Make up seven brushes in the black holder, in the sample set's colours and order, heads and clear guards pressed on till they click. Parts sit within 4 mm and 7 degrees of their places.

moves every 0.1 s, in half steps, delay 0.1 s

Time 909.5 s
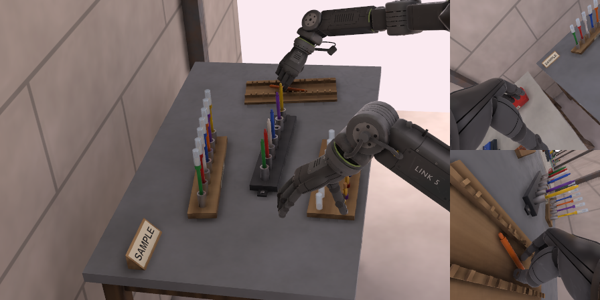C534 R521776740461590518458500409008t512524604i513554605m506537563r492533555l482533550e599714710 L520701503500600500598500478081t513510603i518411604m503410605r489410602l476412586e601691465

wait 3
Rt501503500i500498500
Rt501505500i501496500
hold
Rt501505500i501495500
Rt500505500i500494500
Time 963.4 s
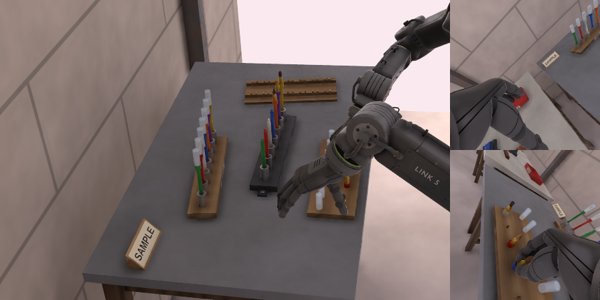C534 R551769626500600500419500441003t512531604i520546606m505548605r492534553l483533548e608727705 L520701502500600500598500478081t513510603i518411604m503410605r489410602l476412586e601691465

R459408534502500506500t502509497i499495498r500500498l500500498
R444410544500500508500r500500498l500500498
R430420556500500508500r500500498
R422428563500500508500r500500498l500500498
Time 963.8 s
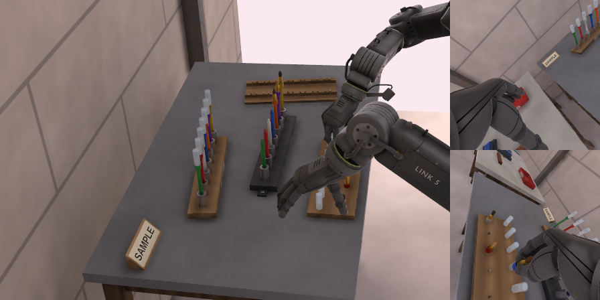C534 R545754631497600500419497441003t512531604i521546605m504548605r492534550l483533546e604719709 L520701502500600500598500478081t513510603i518411604m503410605r489410602l476412586e602691465

R414438567501500510500
R411446569501500510500
R409454570501500510500
R408460572503500510500i498495498r499501499l500501499
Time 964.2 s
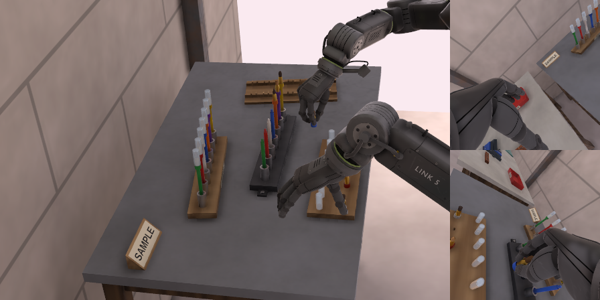C534 R531742642492600500419493441003t512531604i521546605m504548605r492533548l482533544e601712711 L520701503500600500598500478081t513510603i518411604m503410605r489410602l476412586e602691465

R410468572503500510500
R413480569502500508500
R427496559
R442508547502502506500t501509497r500501499l500501500
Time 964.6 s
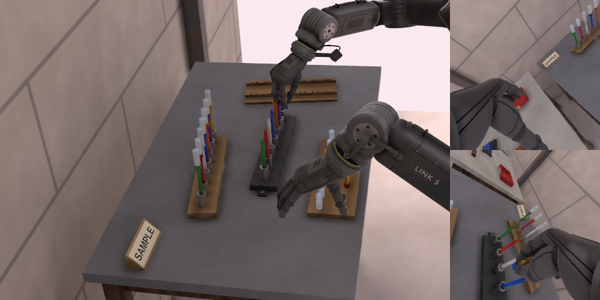C534 R514736654487599501420490441003t512531604i520546605m504548605r491534548l482534543e597709711 L520701503500600500598500478081t513510603i518411604m503410605r489410602l476412586e602691465

R466512528501502504500
R485510512
hold
hold
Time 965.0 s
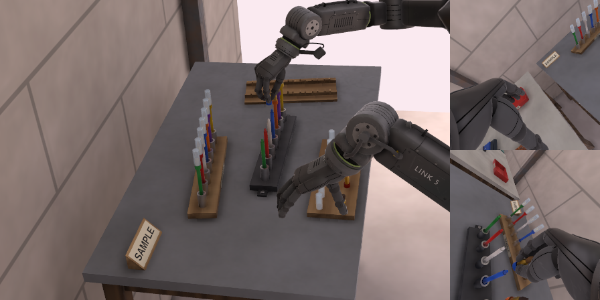C534 R506737660485599502420489441003t512531604i520546605m504548605r491535547l482535543e595709709 L520701503500600500598500478081t513510603i518411604m503410605r489410602l476412586e602691465

hold
R510506499
R516510500
R515516500
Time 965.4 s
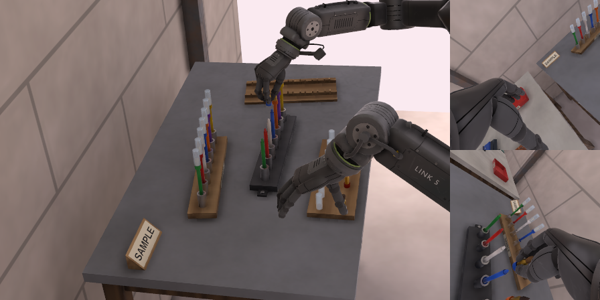C534 R507738660485599502420489441003t512531604i520546605m504548605r491535547l482535543e595709709 L520702503500600500598500478081t513510603i518411604m503410605r489410602l476412586e602691465

R509518502
R504520501
R502518501
R502518501m500493496r500501500
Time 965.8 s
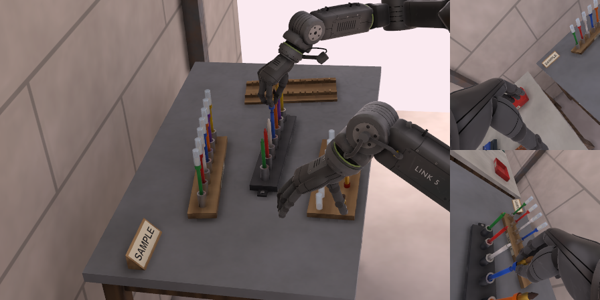C534 R508741660485599502420489441003t512531604i520546605m504548605r491535547l482535543e597710710 L520701503500600500598500478081t513510603i518411604m503410605r489410602l476412586e602691465

R502518501
hold
hold
hold
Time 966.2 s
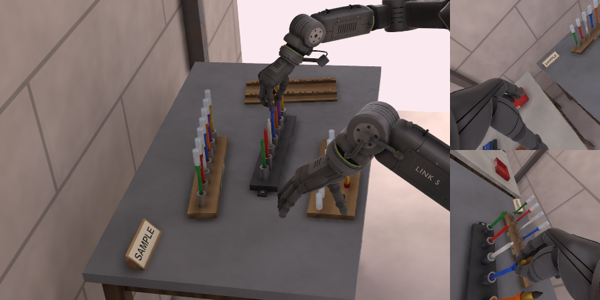C534 R508743660484599502420488441003t512531604i520546605m504548605r492536547l482535543e597711710 L520701502500600500598500478081t513510603i518411604m503410605r489410602l476412586e602691465

R501518504t501511496i499494498m500492496
R502526506t502518493i498491497m500489495
R502530506t503519492i498490496m500488494
R501532504
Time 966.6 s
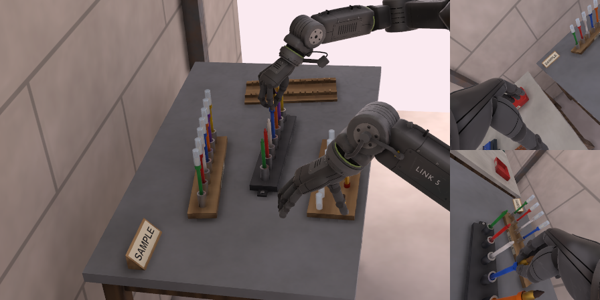C534 R508743660484599502420488441002t511532604i520545605m504548605r492536547l482535543e597711710 L520701502500600500598500478081t513510603i518411604m503410605r489410602l476412586e602691465

R501532504t504519492i498490496m500489495
hold
R503514503
R502506501
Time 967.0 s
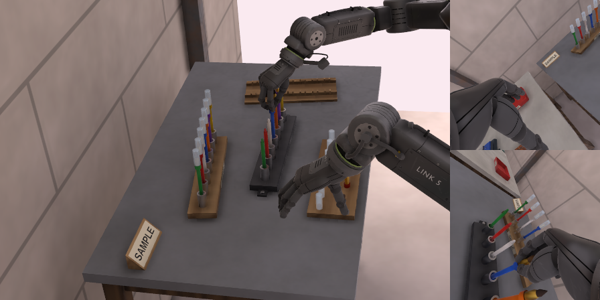C534 R508744660484599501420487441001t510533603i521544605m505549605r492536547l482535543e598712710 L520701502500600500598500478081t513510603i518411604m503410605r489410602l476412586e602691465

R501504502
hold
hold
hold
R502504501
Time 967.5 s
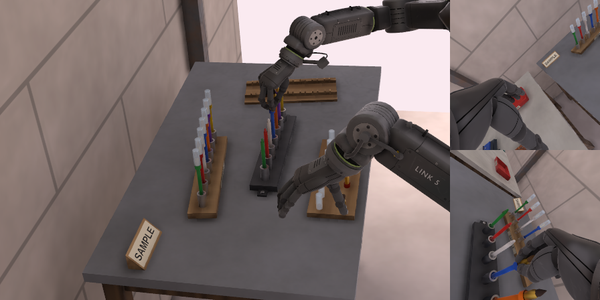C534 R508744660485599502420488441000t511534603i521544605m505550606r492536547l482535543e598712710 L520701502500600500598500478081t513510603i518411604m503410605r489410602l476412586e601691465

R502502501t503513495i497493497m500490496
Rt501505499i499498499m500497499
Rt500499500i500501500m500501500
Rt500499500i500501500
Rt500498500i500502500m500502500
Rt500498500i500502500m500503500
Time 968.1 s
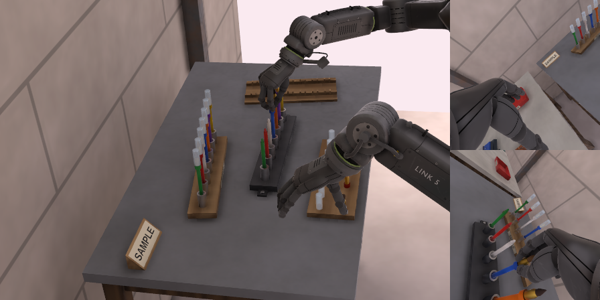C534 R509744661485599502420489441003t510532604i521546605m505551606r492536547l482535543e598712710 L520701503500600500598500478081t513510603i518411604m503410605r489410602l476412586e601691465

Rt501494500i500507499m500506499r500499501l500500501
Rt502489500i501512499m500507499r500498503l500499503
Rt502492501i499511500m500504500r500499505l500499502
R502500499i499505501m500501500l501499504
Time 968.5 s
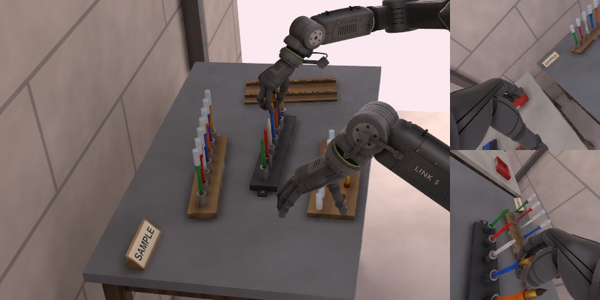C534 R509744661485599502420489441018t512525604i521555604m505557605r492534549l481534545e598712710 L520701503500600500598500478081t513510603i518411604m503410605r489410602l476412586e601691465

R502496499m500499500r500500502
R502472499i499498500r500500502l501499503
R502446499l500499502
R506418492500496500500r500500502
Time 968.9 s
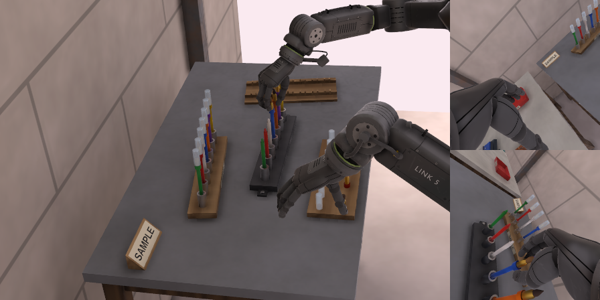C534 R509742661485599502420489441022t512522605i520557605m505557606r492534553l482533548e597711710 L520701503500600500598500478081t513510603i518411604m503410605r489410602l476412586e601691465

R513410478500492500500r500500502l500500501e483462505
R529436447501482498500
R544476418501472496500
R554510401502466493500
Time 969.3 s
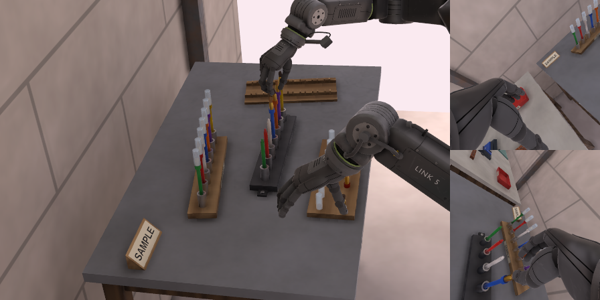C534 R511729655485599501424490436022t512522605i520556605m505557605r492534555l482533550e595706711 L520701503500600500598500478081t513510603i518411604m503410605r489410602l476412586e602691465

R558530393502464491500
R558540393502464491500
R557544396500464492500
R557546396500464494500
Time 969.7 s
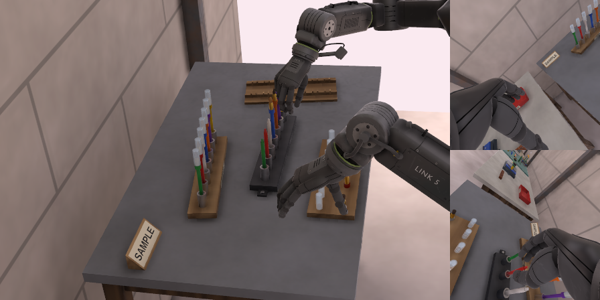C534 R521734637490599500439494421022t512522605i520556605m505557605r492534555l482533550e590709707 L520701503500600500598500478081t513510603i518411604m503410605r489410602l476412586e602691465

R555550396500464494500
R555552398502464493500
R555554398502464491500
R554556401502464491500
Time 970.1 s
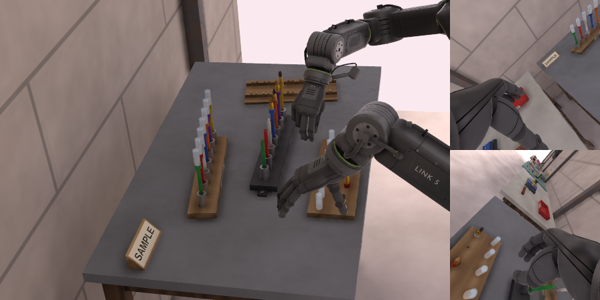C534 R531742619494600500457497410022t512522605i520556605m505557605r492534555l482533550e584714700 L520701502500600500598500478081t513510603i518411604m503410605r489410602l476412586e602691465

R552560401500464492500
R552562407500466494500
R548560415501470496500
R541558429501478496500
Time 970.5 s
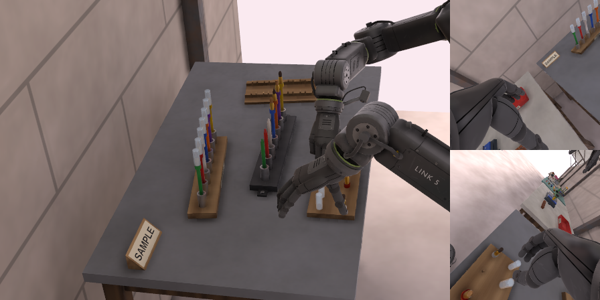C534 R539752602499600500477500403022t512522605i520556605m505557605r492534555l482533550e578721690 L520702502500600500598500478081t513510603i518411604m503410605r489410602l476412586e602691465

R531552446499486498500
R518536468
hold
hold
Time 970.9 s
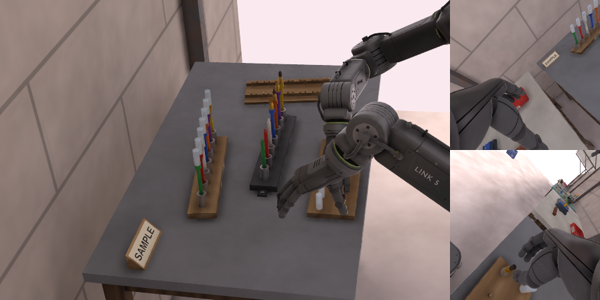C534 R544760593500600500485500401022t512522605i520556605m505557605r492534555l482533550e576727683 L520702502500600500598500478081t513510603i518411604m503410605r489410602l476412586e602691465

hold
hold
hold
hold
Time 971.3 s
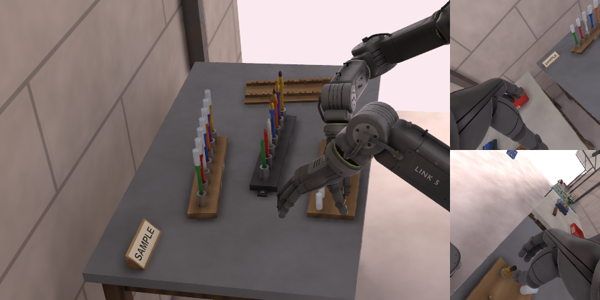C534 R544761593500600500485500401022t512522605i520556605m505557605r492534555l482533550e576727683 L520702502500600500598500478081t513510603i518411604m503410605r489410602l476412586e602691465

hold
hold
hold
hold
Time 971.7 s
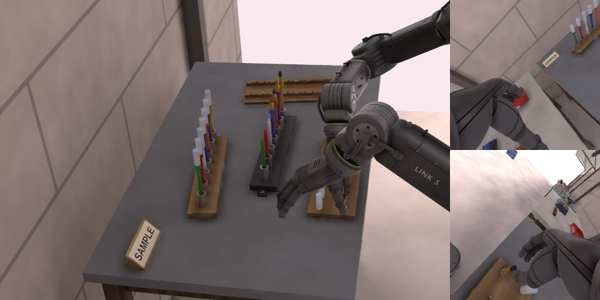C534 R544761593500600500485500401022t512522605i520556605m505557605r492534555l482533550e576727683 L520702502500600500598500478081t513510603i518411604m503410605r489410602l476412586e602691465

hold
hold
R501520502
R501536502
R501550502e510512499
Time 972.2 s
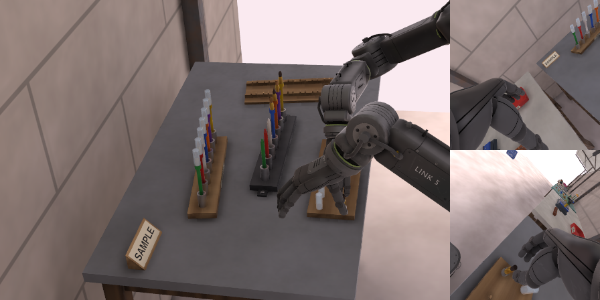C534 R544762593500600500485500401022t512522605i520556605m505557606r492534555l482533550e576727683 L520702502500600500598500478081t513510603i518411604m503410605r489410602l476412586e602691465

R501552502
R501546502
R502536499
R502522499
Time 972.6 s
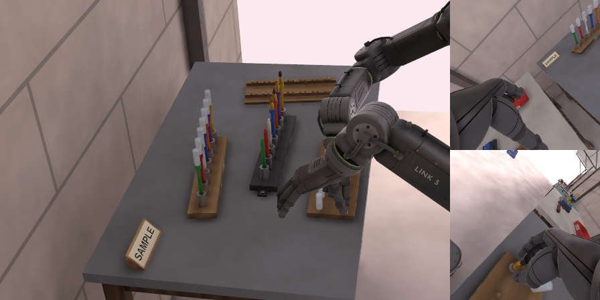C534 R544770593500600500485500401022t512522605i520556605m505557605r492534555l482533550e578730682 L520702502500600500598500478081t513510603i518411604m503410605r489410602l476412586e602691465

hold
hold
Rt500503500i500498500m500497500
Rt500505500i500496500m500495500
Rt500505500m500495500
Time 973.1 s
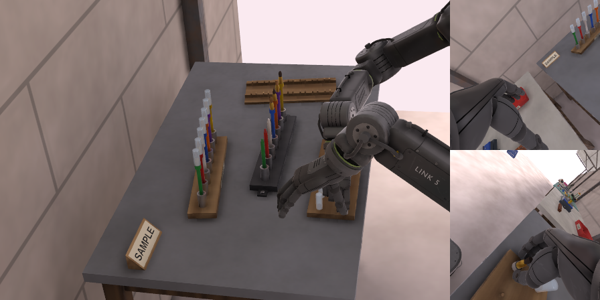C534 R544772593500600500485500401021t512523605i520556605m505557605r492534555l482533550e579731682 L520702502500600500598500478081t513510603i518411604m503410605r489410602l476412586e602691465

Rt500505500i500496500m500494500
Rt500505500i500496500m500494500
Rt500505500i500496500m500494500
Rt500505500i500496500m500494500
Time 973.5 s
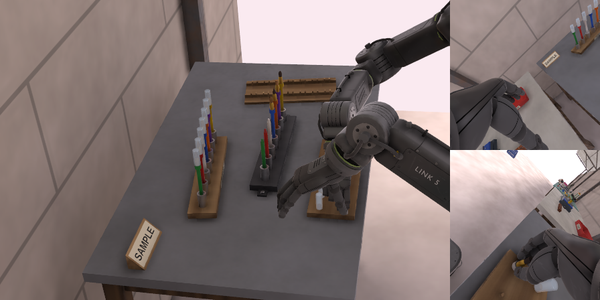C534 R544772593500600500485500401009t512529605i520551605m505549606r492534555l482533550e579731682 L520702502500600500598500478081t513510603i518411604m503410605r489410602l476412586e602691465

Rt500500499i500496500m500494499
R502502501t500500499i500495500m500499499
Rt500506498i500499499m500497498
Rt501512497i499499499m500496498r500500499l500500499
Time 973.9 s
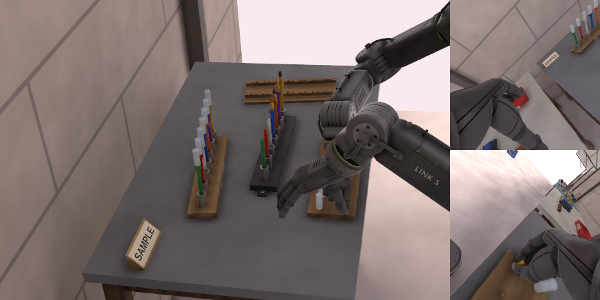C534 R544772593500600500485500401005t513528605i520547606m505546606r492534555l482533550e579731682 L520702502500600500598500478081t513510603i518411604m503410605r489410602l476412586e602691465

Rt501513497m500495498r500500498l501500498
R502498501t501509498i499498499
R502482501i499496499m500493497r500500498l501500498
R501460504500502500500t500508497i499495498r500500498l500500498
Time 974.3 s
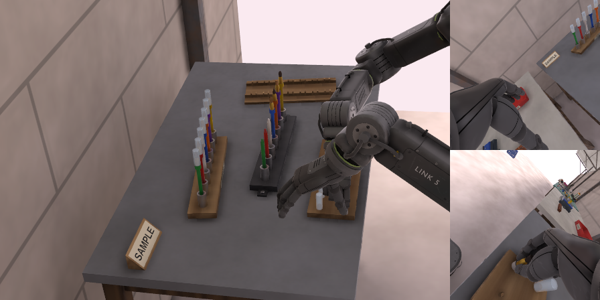C534 R544772593500600500485500401004t513532605i520549605m505547607r492534553l482533548e579731682 L520702502500600500598500478081t513510603i518411604m503410605r489410602l476412586e602691465

R493434514499504502500t500507498i500496499r500500498
R483416529499506502500r500500498l500500498
R468412550497510505500m499494497r500500498l500501498
R456416566497512505500t500509497m499493496
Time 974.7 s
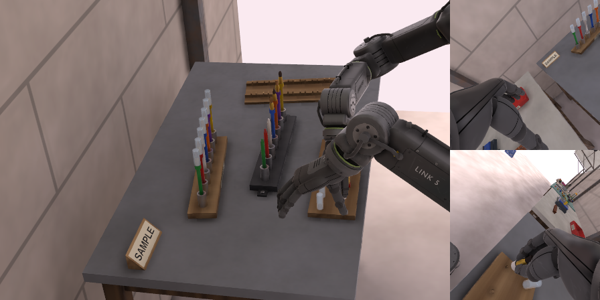C534 R543762595499600499483499401004t513531605i520548605m506547607r492534551l482533546e577727685 L520702502500600500598500478081t513510603i518411604m503410605r489410602l476412586e602691465

R447426579495512505500t500510497i499496498r500501498
R440434586496512507500i499495498m499492496l500501499
R438444591496512507500r500501498
R436450594498514507500t501509497i499496499m499493496l500501499
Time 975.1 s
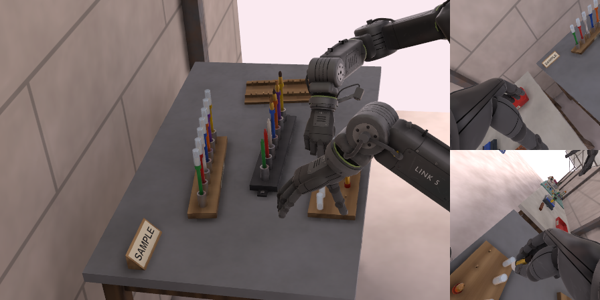C534 R534749607496600497476496403003t513532605i520548605m506547606r492535549l482534544e579719693 L520702502500600500598500478081t513510603i518411604m503410605r489410602l476412586e602691465

R435456596498514507500t501508498i499497499m499493497r500501499
R433460597498512507500t501507498
R431466599496512507500t500507498m500494497
R431472599496512507500i499495498m500497498r500500501
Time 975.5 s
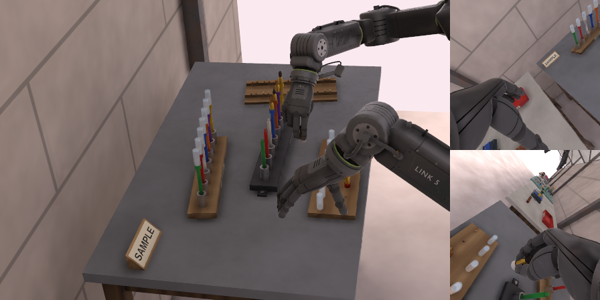C534 R522740623492600496469493405002t513532605i520549605m505544606r492536548l482535543e582713699 L520702502500600500598500478081t513510603i518411604m503410605r489410602l476412586e602691465

R433480597496512507500t500508497i499494498m500499499
R438488591498512507500t500509497
R447500579t500510497i498493498r499500499
R459510563501506502500t500509497
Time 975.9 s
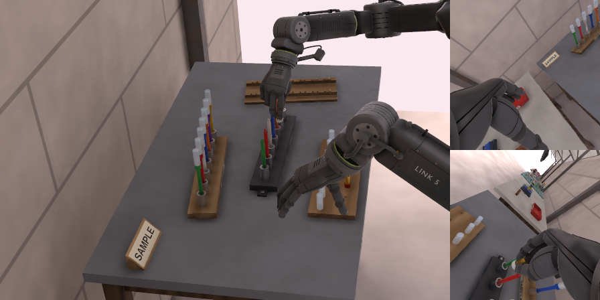C534 R510736640488599493462489408001t513533604i521549605m505543605r492536548l482535543e584711702 L520701503500600500598500478081t513510603i518411604m503410605r489410602l476412586e602691465

R475512538
R490508517m500498499l500500499
Rt500506498i499494498m500499500
Rl501500500
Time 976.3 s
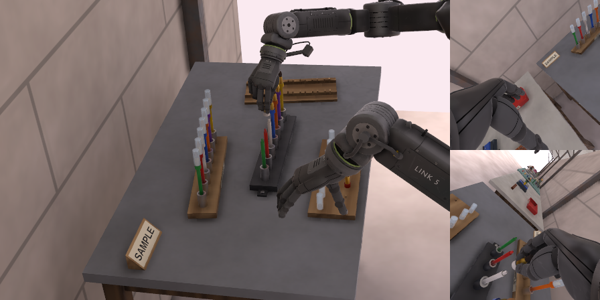C534 R504737648487599494460489409001t513533604i520549606m505544605r491536548l482535543e583711702 L520702503500600500598500478081t513510603i518411604m503410605r489410602l476412586e602691465

Rr500500501
Rm501500500l500500501
R505504503
R511508510501500502500
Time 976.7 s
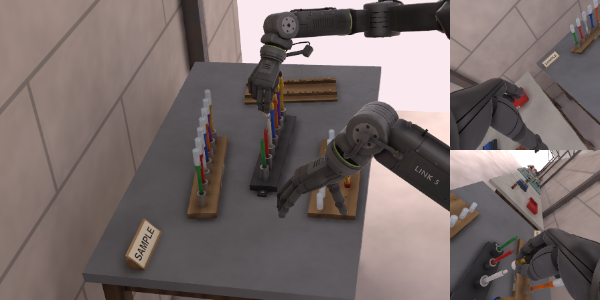C534 R504738648487599494460489409001t513533605i521549606m505544605r491536548l482535543e583711702 L520702503500600500598500478081t513510603i518411604m503410605r489410602l476412586e602691465

R511514511
R508518508
R505520503
R502520499498500501500
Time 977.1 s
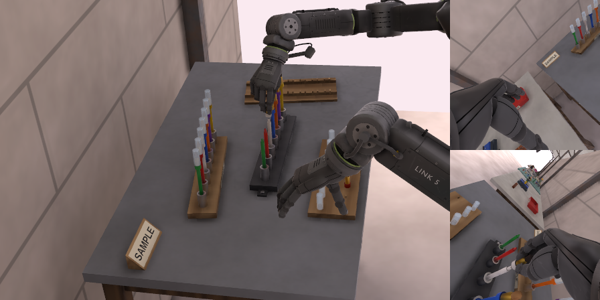C534 R505740650486599494460489409001t513533605i521549606m506544605r491536548l481535544e585711703 L520701503500600500598500478081t513510603i518411604m503410605r489410602l476412586e602691465

R502518499
R501518502
R501516502
Rt501508498i498493498
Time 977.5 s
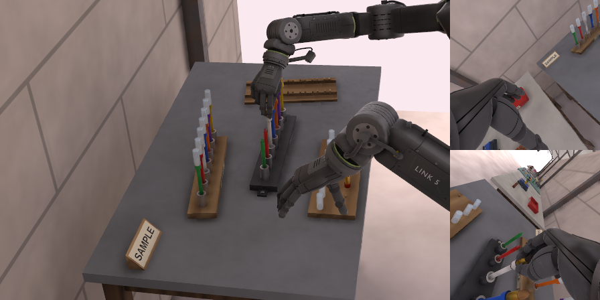C534 R505742650486599493460488409001t512532605i521549606m506544605r491536548l481535544e586713703 L520701502500600500598500478081t513510603i518411604m503410605r489410602l476412586e602691465

Rt502509497i498493497m500500501
Rt502510497i498492497r500500499
Ri498493497l501500499
R502512501r500501499
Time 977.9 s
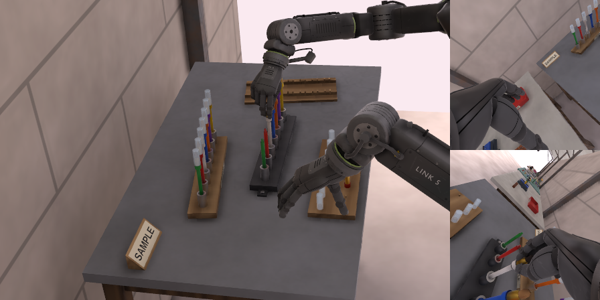C534 R505742650485599493460488409001t513532605i520548605m505543604r491536548l481535544e586713702 L520701502500600500598500478081t513510603i518411604m503410605r489410602l476412586e602691465

R502514501t502512496i498491497
R501520504t503519492i498488495m499497499
R500526506t503521491i497487495m499496499e502502501
R500532506
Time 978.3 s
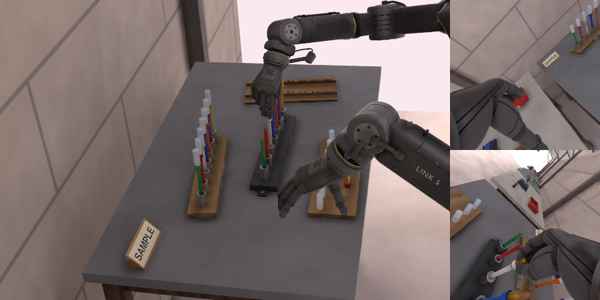C534 R505743650485599493460488409000t512533605i520548605m505543604r491536547l482535543e586713702 L520701502500600500598500478081t513510603i518411604m503410605r489410602l476412586e602691465

R499534504i498491496m500491496
R499530502
R501526502
R501518502
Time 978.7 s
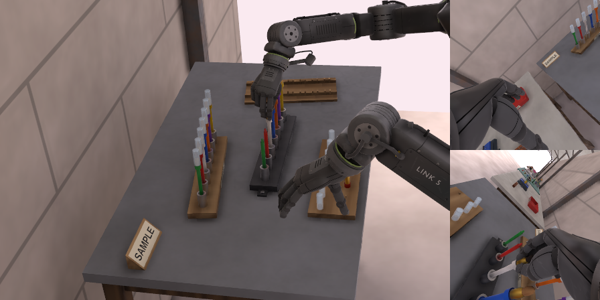C534 R505744650485599493460487409000t513533604i521548605m506543604r491536547l482535543e586713703 L520701502500600500598500478081t513510603i518411604m503410605r489410602l476412586e602691465

R503508503
hold
hold
hold
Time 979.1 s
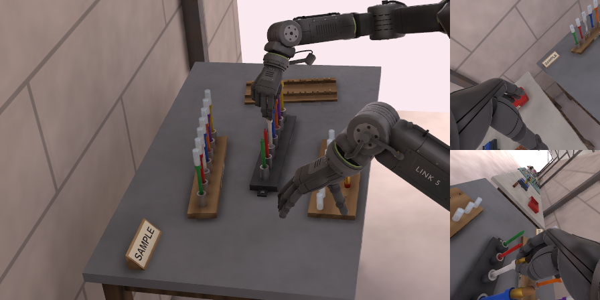C534 R505744650485599493460488409000t513533604i521548605m507542604r491536547l482535543e586713703 L520702502500600500598500478081t513510603i518411604m503410605r489410602l476412586e602691465

hold
R498506499502500499500
R496504499503500497500t501515494i497493498m498495497
Rt500505498i499498499m499498499
Rt500499500i501500500m500501500
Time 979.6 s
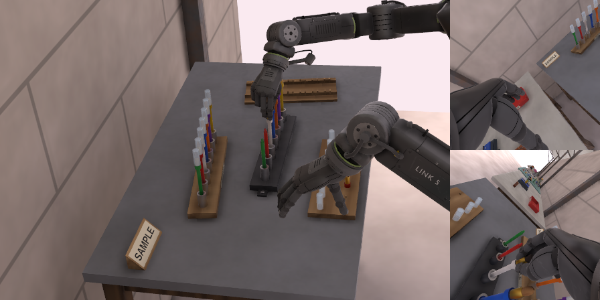C534 R505744650486599494460489409000t513533604i521549605m506542604r491536547l482535543e586713703 L520701502500600500598500478081t513510603i518411604m503410605r489410602l476412586e601691465

Rt500498500i501501500
R502504499t500498500i500502500m501502500
Rt500498500i500502500m501503500
Rt500494500i500506500m501509501r500499501l500500501
